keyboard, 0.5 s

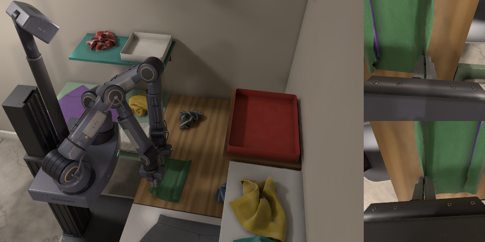R -162 1371 963, 3 100 -1, 98 -4 -22, 2. L -130 1371 1102, 4 100 -1, -97 4 22, 2. Base. Camera 2154, -1 70 72, 100 2 0

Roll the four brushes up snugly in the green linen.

R> d18 r42 s4 L> d18 r42 s4 z2
